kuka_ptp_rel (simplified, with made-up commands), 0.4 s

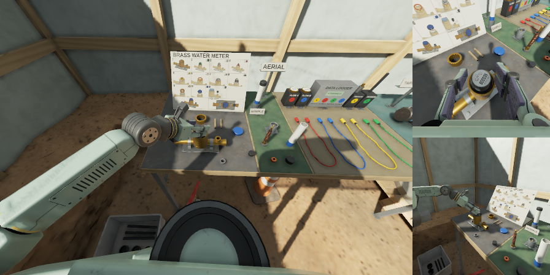R joints -108 94 79 142 76 39 4, 621 51 132, 64 -50 -58, -61 -79 0, 57. Torso joints 619. Camera 233 3 522, 65 3 -76, 4 -100 0

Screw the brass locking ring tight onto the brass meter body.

PTP_REL {A1 4.51, A2 9.41, A3 -3.66, A4 -2.89, A5 -0.81, A6 2.90, A7 -10.07}
